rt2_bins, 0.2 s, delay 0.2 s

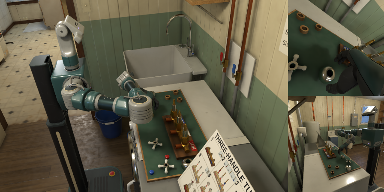R 417 -35 75, 2 0 -100, 98 -20 2, 69, tips 15 4 125, 24 88 126, 6 88 126, -10 41 66, -21 39 60. Base. Camera 296 -1163 903, 8 83 -55, 99 -13 -6

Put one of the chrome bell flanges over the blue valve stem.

0 129 127 114 126 130 128 80 128 130 128 128 127 128 128 127 128 128 128 128 128 128 128 128 128 128
